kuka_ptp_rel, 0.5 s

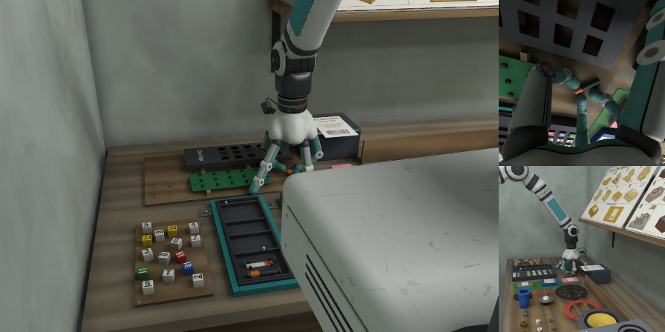R joints -2 60 81 -2 37 133, 677 15 829, 3 -3 -100, -63 -77 0, 21, tips 0 -19 133, 112 -36 129, 11 15 133, -11 15 133, -112 -36 130. Torso joints 762. Base. Camera -133 320 1289, 86 -23 -46, -25 -97 0

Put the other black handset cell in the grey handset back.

GRIP(6.9)
SET_thumb({thumb_x 0.0, thumb_y 8.0, thumb_z 0.1})
SET_middle({middle_x -4.6, middle_y -7.4, middle_z -0.3})
SET_ring({ring_x 4.6, ring_y -5.6, ring_z 0.1})
SET_little({little_x 0.8, little_y 0.6, little_z 0.9})
